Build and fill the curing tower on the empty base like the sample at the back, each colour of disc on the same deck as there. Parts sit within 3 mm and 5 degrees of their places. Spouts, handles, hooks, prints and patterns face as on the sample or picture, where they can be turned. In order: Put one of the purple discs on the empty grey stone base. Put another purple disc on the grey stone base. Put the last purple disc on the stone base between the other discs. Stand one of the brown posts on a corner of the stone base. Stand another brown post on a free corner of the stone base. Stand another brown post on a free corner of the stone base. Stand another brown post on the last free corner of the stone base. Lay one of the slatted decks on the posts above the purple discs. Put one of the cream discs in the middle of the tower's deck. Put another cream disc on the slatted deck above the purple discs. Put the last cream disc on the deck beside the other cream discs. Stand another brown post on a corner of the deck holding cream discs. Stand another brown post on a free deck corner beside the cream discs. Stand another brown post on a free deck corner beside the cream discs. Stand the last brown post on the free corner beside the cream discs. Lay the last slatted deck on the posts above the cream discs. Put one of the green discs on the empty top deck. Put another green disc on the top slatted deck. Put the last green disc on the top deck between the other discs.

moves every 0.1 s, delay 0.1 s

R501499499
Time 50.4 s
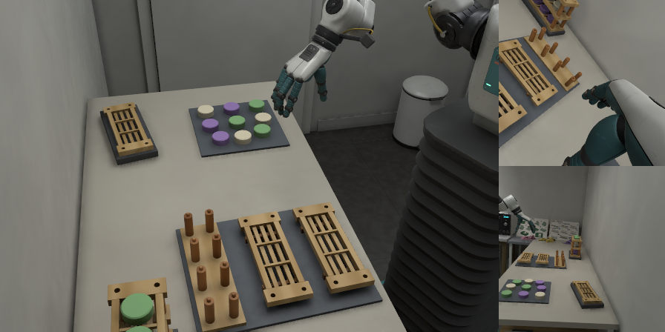C538 R531655510500600500418500443096t515488623i521606624m504606625r487607622l472604602e579566590

hold
Ri501500500r500489501l500498501
Ri502500500m501500500r500458494l502476507
Ri502500500m502500500r502437467l506446496
Rm502500500r503449447l507439468
Rr502477457l505462455
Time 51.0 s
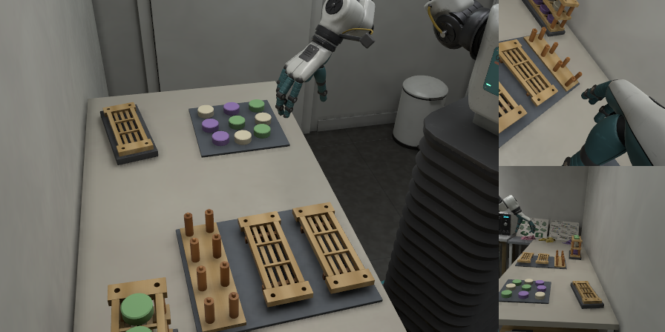C538 R531655510500600500418500443096t515488623i523605624m505606625r488550602l476562606e579566590

Rl501489465
Rl500500486
Rr500500498l501500497
R500497499r500500498l501500498
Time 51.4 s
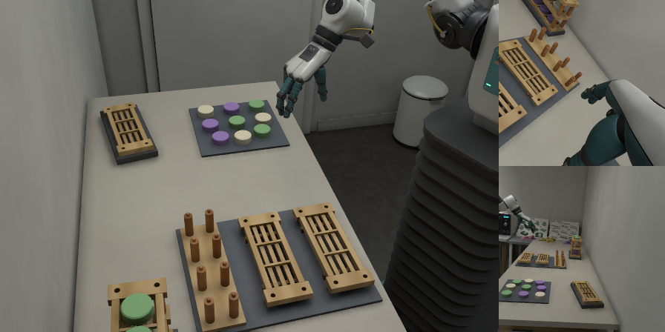C538 R531655510500600500418500443096t515488623i523606624m506606625r490539570l478538563e579566590

R495494500500501502500r500500498
R487488503499503505500r500500498l500500498
R477481508498505508500r500500498
R467473513497507510500l500500499
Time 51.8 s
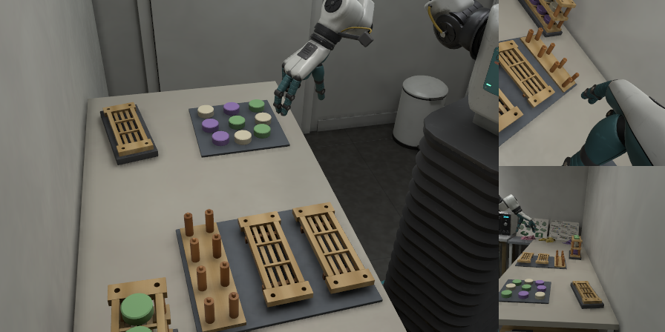C538 R527652511496600499417497445096t515488623i523606624m506606625r490539568l479538561e579568593

R458465520497510513500r500501499l500501499
R452459527496513515500r500501499
R448454537496516516500
R446451547495519516500
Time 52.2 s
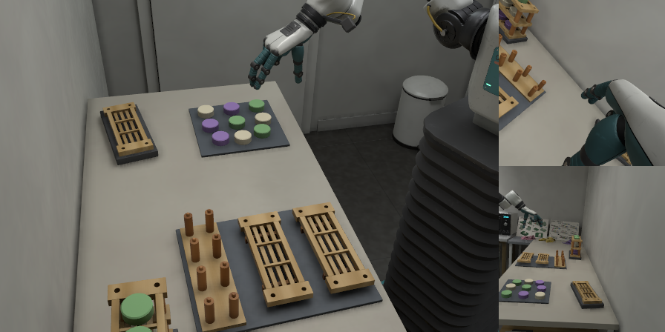C538 R510639520479598496412479457096t515488623i523606624m506606625r490540567l479539560e580575603

R446450559495523516500
R449453570495526514500
R454459579495528512500
R461468586494529509500
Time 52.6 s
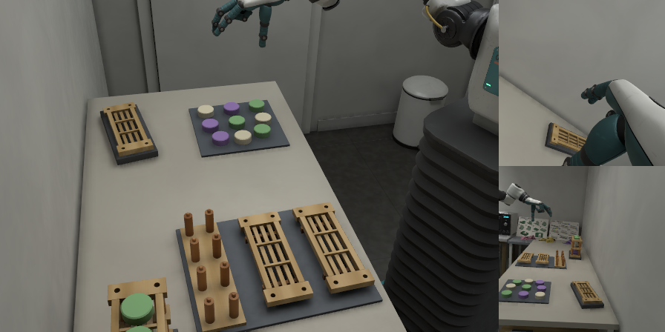C538 R488620544460592499409460488096t515488623i523606624m506606625r490540566l479539560e580590614

R468479591494531506500
R477493591493532502500
R485507588492532498500
R493520580492530495500
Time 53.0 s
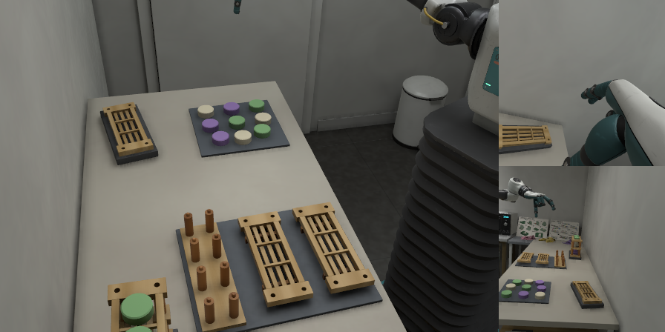C538 R476614580456589508415455528096t515488623i523606624m506606625r490540566l479539560e578610619

R499530569492528492500
R504538558492525489500
R508542546492523487500
R511544533492520485500e489534487
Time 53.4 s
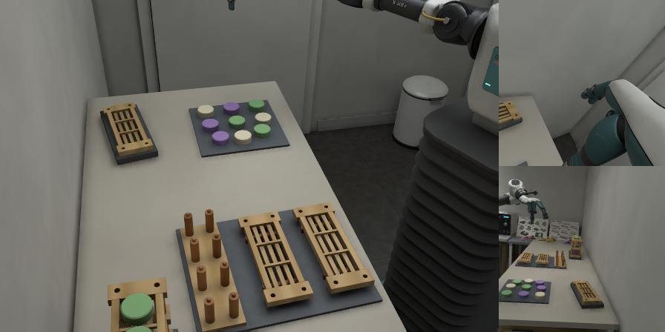C538 R476626606470595510427471561096t515488623i523606624m506606625r490540566l479539560e573630615

R512541523493517486500e490527487
R512537514493513487500e490526484
R512534508494510488500
R511526503496507489500
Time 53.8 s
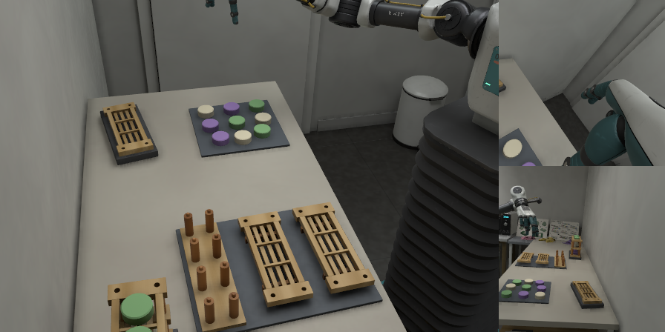C538 R480643614490599504438491578096t515488623i523606624m506606625r490540566l479539560e569638611

R509518500497505492500
R506511498498503495500
R504504499499502498500
hold
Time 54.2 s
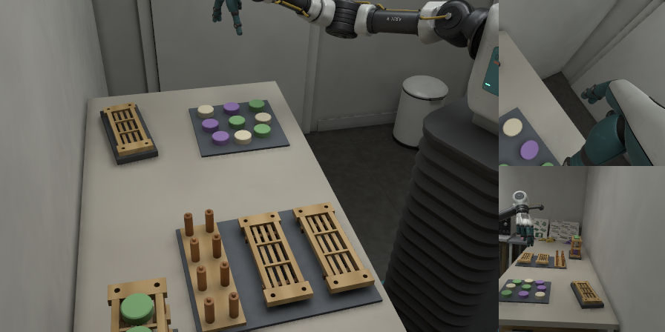C538 R483650615500600500442500582096t515488623i523606624m506606625r490540566l479539560e568642607

R502498500
hold
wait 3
R502497499
R503497498
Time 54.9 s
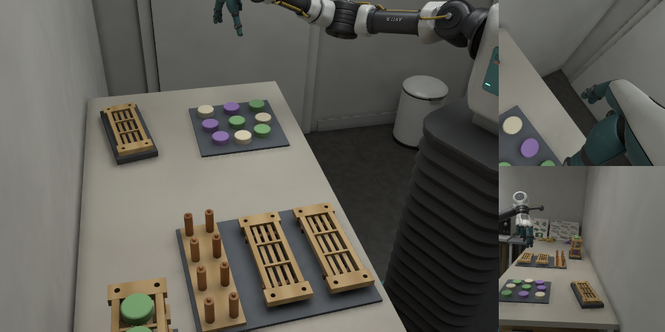C538 R483650615500600500443500582096t515488623i523606624m506606625r490540566l479539560e568642607

hold
R502498499
hold
hold
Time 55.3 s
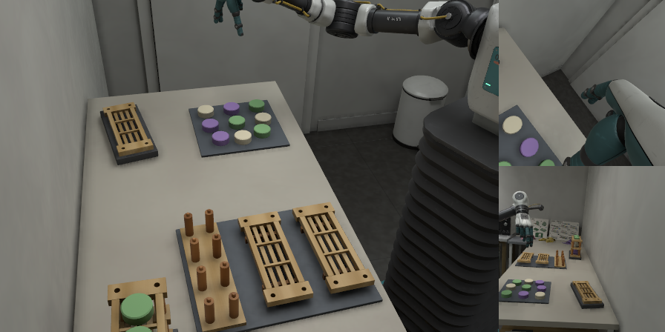C538 R484650615500600500443500582096t515488623i523606624m506606625r490540566l479539560e568642608

R499506494t500504501i500494501m500495500
R496516489t500512501i500485501m500488500
R492530482i501486501m500488500
R490541479t500511500i501496500m500489500
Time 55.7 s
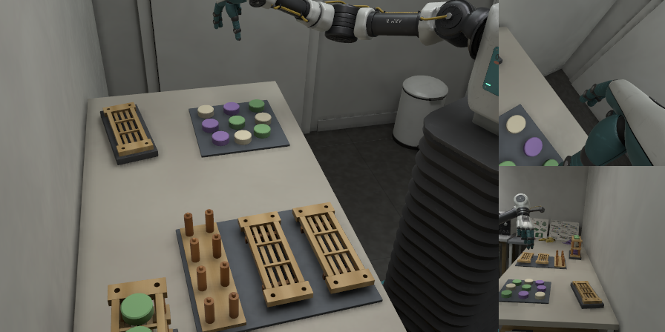C538 R482656611500600500443500582081t515498624i523592626m506596625r490540566l479539560e567647604

R491549479t500505500i500498500m500495500
R493553484t500504501i500498500m500499500
R499553492t500511501i499492500m500496500r500500498l500500498
R504554500500500500500t500504500i500501500m500498500r500500499l500500499
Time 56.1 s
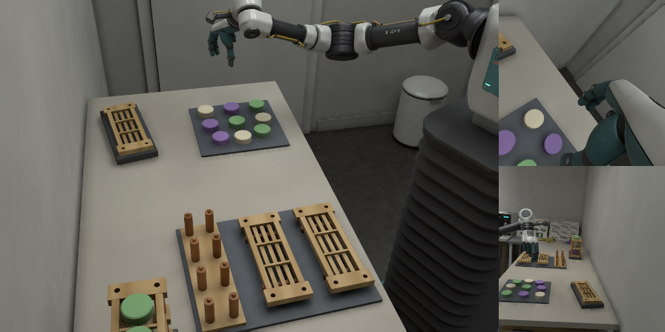C538 R478677605500600500443500582070t515505625i524589626m506591625r490540566l479539559e568657599

R510553510t500508500i500499500m500496500r500500498l500500498
R513551516t500495499i500503500m500501500r500500501l501500501
R515548519
R515547518500500500500i500501500
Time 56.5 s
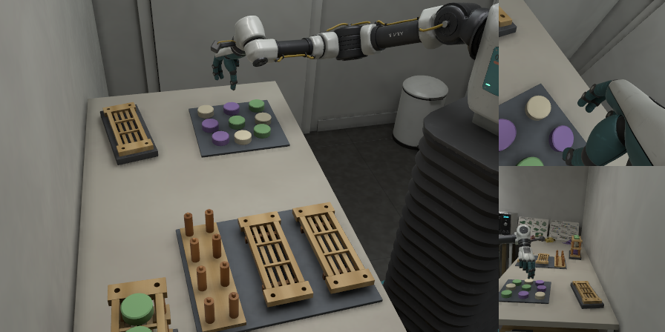C538 R482698610500600500443500582068t515507624i523590626m506589625r490540566l479539559e577658608

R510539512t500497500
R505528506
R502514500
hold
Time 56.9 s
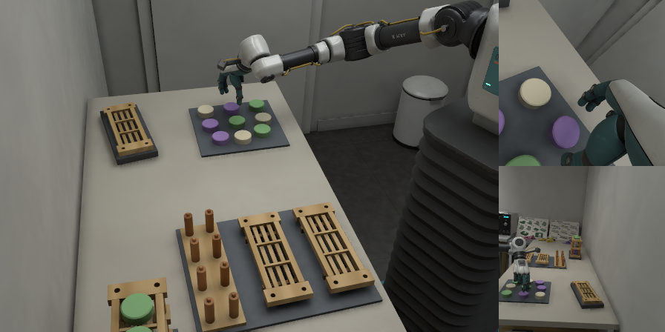C538 R485710614500600500443500582071t515504624i523590626m506590625r490540566l479539560e580662610

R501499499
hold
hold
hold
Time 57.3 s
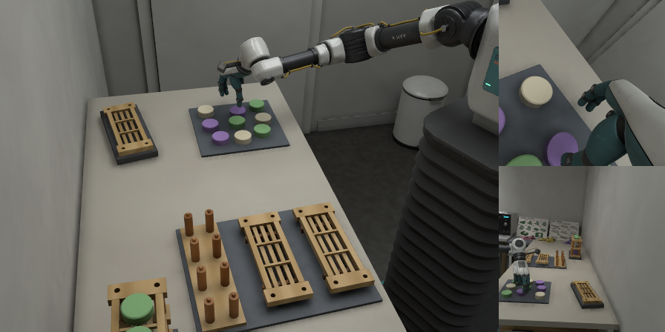C538 R485711614500600500443500582071t515504624i523590626m506590625r490540566l479539560e580662609

R505495495
R509492491
R513490487
R513492487
R510499490
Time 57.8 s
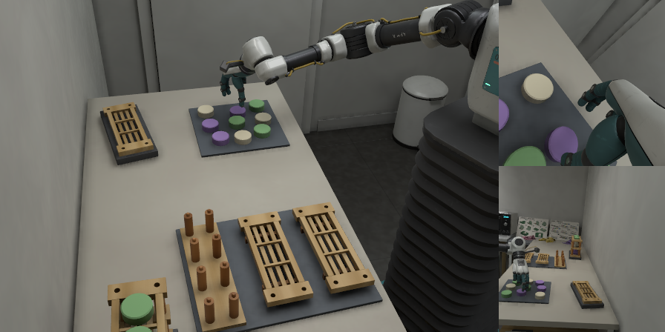C538 R488708610500600500443500582071t515504624i523590626m506590625r490540566l479539560e582657614

R506505494
R503506497
hold
R501499499
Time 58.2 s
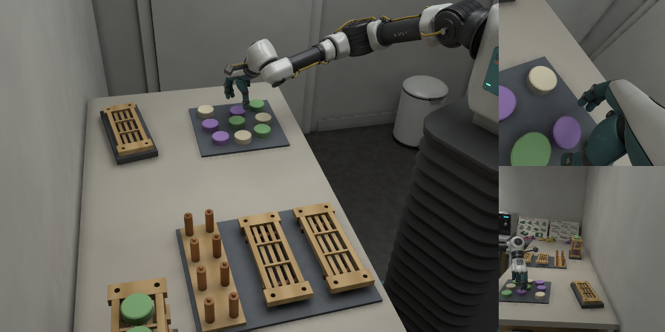C538 R490710608500600500443500582071t515504624i523590626m506590625r490540566l479539560e583659613

hold
hold
R501504500t500505500i500496500m500495500
R501509500
R501514499t500505500m500495500
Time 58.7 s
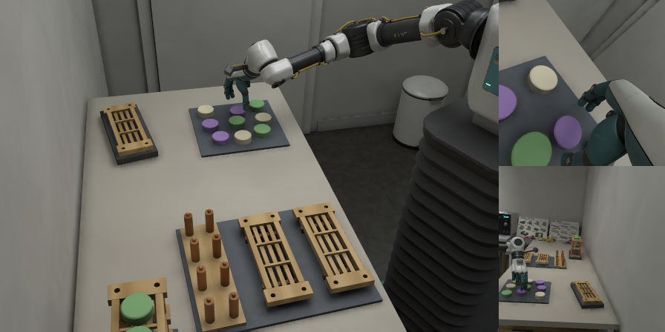C538 R490712608501600500443500582067t515506624i523588626m506587625r490540566l479539560e583661612

R501514499t500505500i500496500m500495500
R501514499i500496500m500495500
R501511499t500504500i500496500m500495500
R501506499t500504500i500496500m500495500
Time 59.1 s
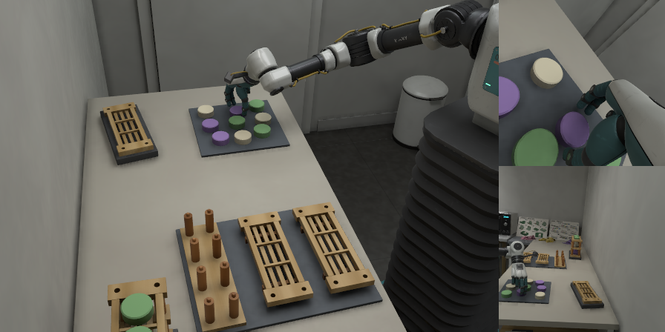C538 R490717608500600500443500582056t515511624i523583626m506581625r490540566l479539560e584666609

Rt500504500i500496500m500495500
Rt500504500i500495500m500495500
Rt500499500i500495500m501500500
Ri500494500
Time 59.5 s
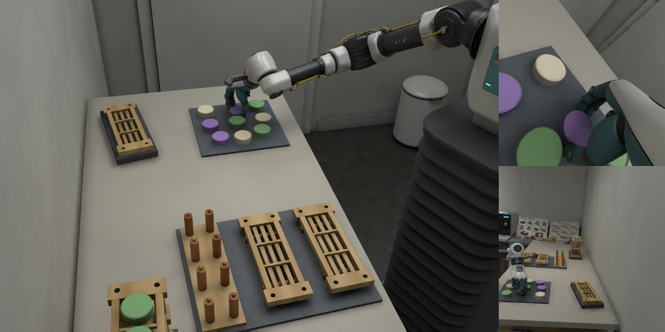C538 R490719608500600500443500582049t515514625i523578626m506577626r490540566l479539560e584667609

Ri500494500
Rt500506499i500498499m500497499
Rt501513499i500497499m499494499r500500498l500500498
Rt501519498i499495499m499492498r500500497
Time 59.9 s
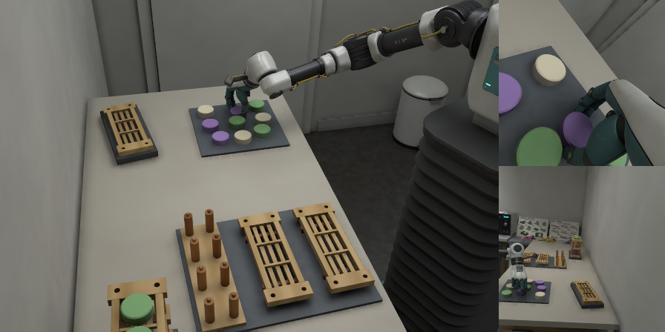C538 R490719608500600500443500582048t515513624i524575626m507576625r490540566l479539559e584667609

Ri499493499l501500497
Ri499491499m500491498r500500497
R501495499r500500497l501500498
R500490499r500500497l500500498
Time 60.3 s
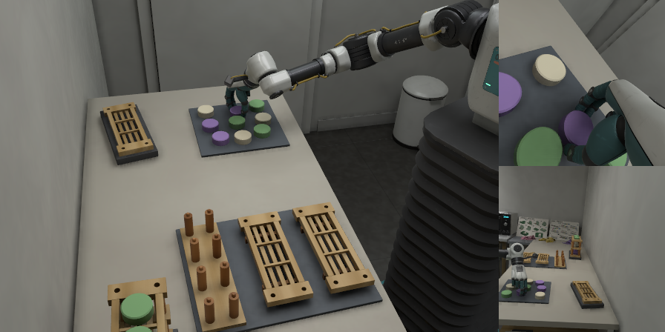C538 R490719608500600500443500582045t515515624i524575626m506576625r490540563l479539556e584667609

R494484500500498500500r500500497l500500498
R484480501500494500500
R471478502500490500500t501517497r500501497l500501498
R460478503500486500500
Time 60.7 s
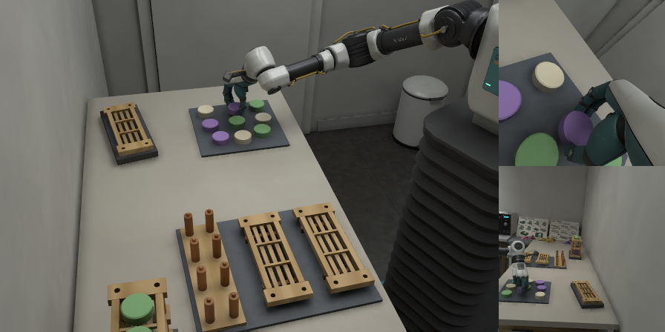C538 R486713609501600500439500579045t515515625i524575626m506576625r490540560l479540554e580665607

R454479503500483500500
R453480503500482501500r500501498l500501498
R460482502501485501500
R470485501501488501500
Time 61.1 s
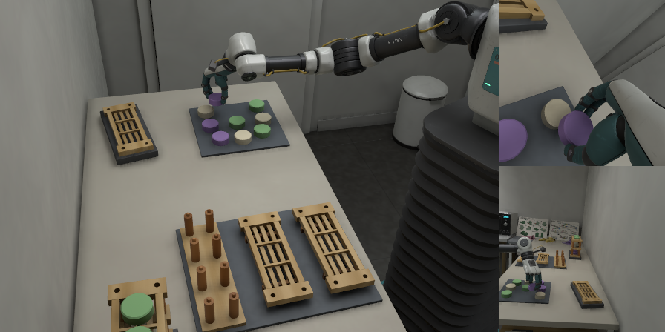C538 R468706610501600499423501564045t515515624i524575626m506576625r490541557l478541552e567665591

R482490500501493501500r499502499
R493494500
R500497499500499501500
hold
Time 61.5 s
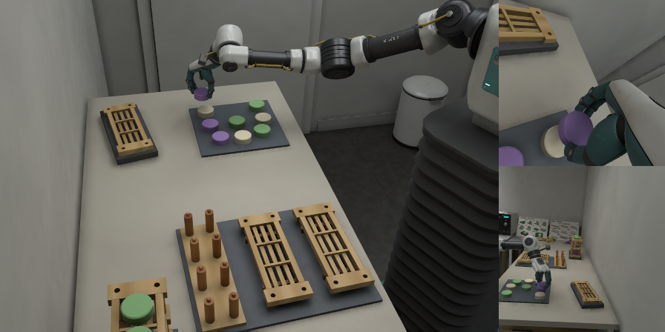C538 R461704611501600500418500557045t515515624i524575626m506576625r490543556l478541551e562662585

hold
hold
hold
R503497500
hold
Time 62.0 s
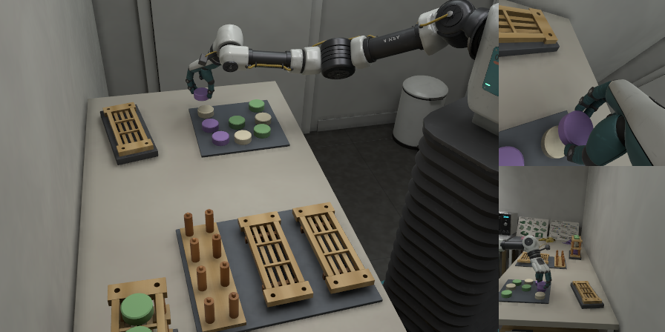C538 R461703611500600500418500557045t515515624i524575626m506576625r490543556l478541551e562662586

hold
hold
hold
B499499501
B498496503
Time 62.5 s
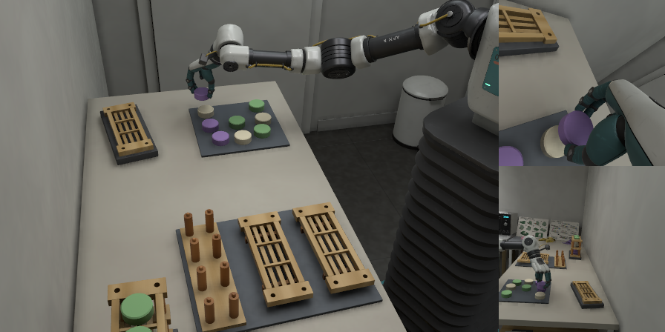C538 R461703611500600500418500557045t515515624i524575626m506576625r490543556l478541551e562662586

B496493505
B494490508
B492488510
B491485512
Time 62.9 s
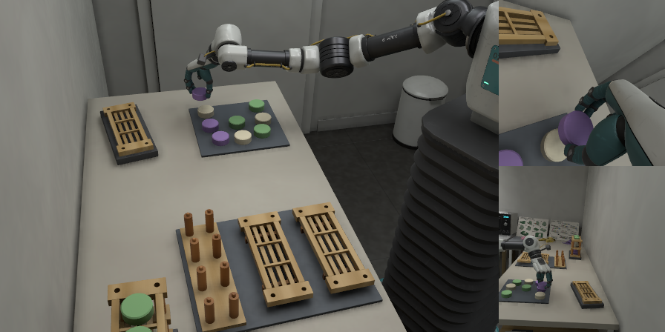C538 R459703611500600500417500555045t515515624i524575626m506576625r490543556l478541551e561662588

B489483514
B488480516
B487478518
B485475520
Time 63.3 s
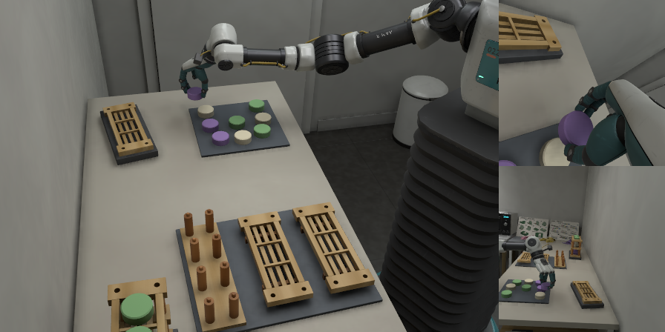C538 R455703611500600500414500551045t515515624i524575626m506576625r490543556l478541551e557662593

B484473522
B483471523
B482470524
B480468526
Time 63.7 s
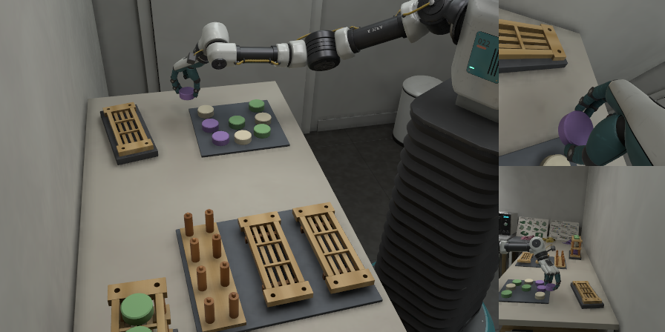C538 R448703611500600500411500546045t515515624i524575626m506576625r490543556l478541551e551662600

B479466527
B479464528
B479463529
B478463530
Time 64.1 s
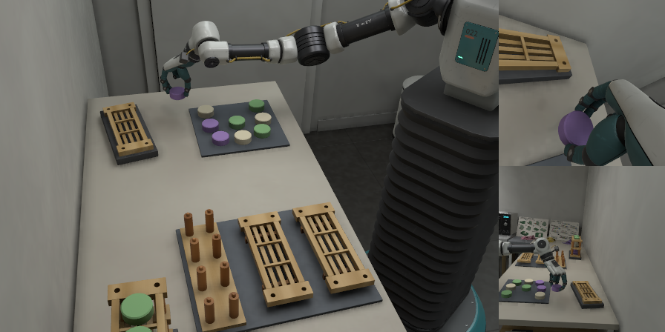C538 R439703611500600500408500538045t515515624i524575626m506576625r490543556l478541551e543662608

Rt500517497i499491498 B478462531
B477461532
B477461531
B476461531
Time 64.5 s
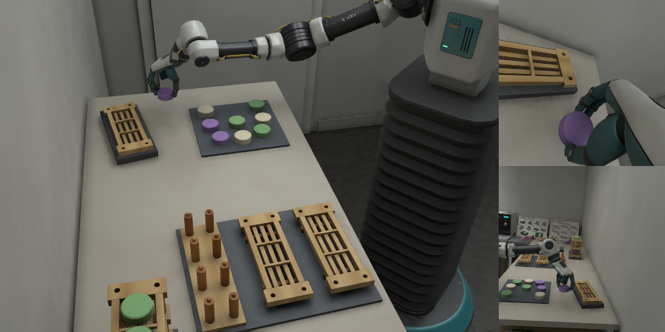C538 R430703610500600500405500530045t515515624i524575625m506576625r490543556l478541551e534662616

B476460532
B477461531
B477461531
B478462531
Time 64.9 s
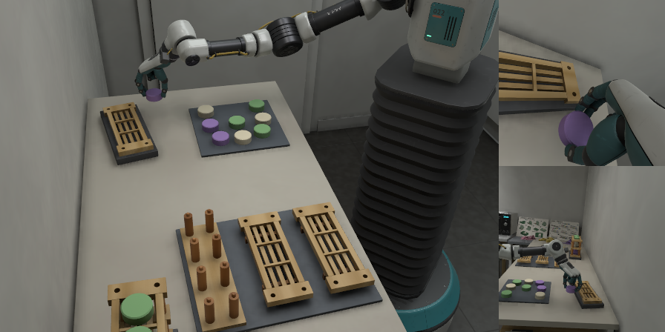C538 R421703607500600500402500521045t515515624i524575625m506576625r490543556l478541551e524662624

B479463530
B479464529
B479465528
B480467527
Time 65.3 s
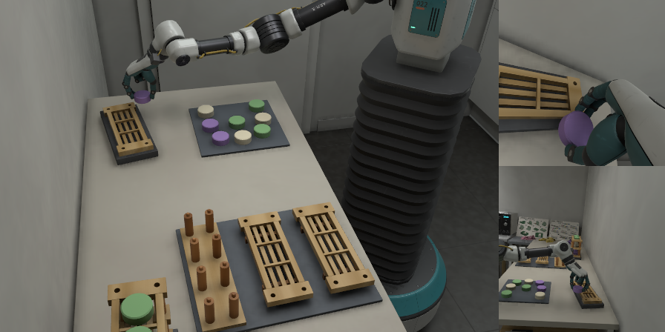C538 R413703604500600500401500512045t515515624i524575625m506576625r490543556l478541551e514662629

B481468526
B482470524
B483471523
B484474521
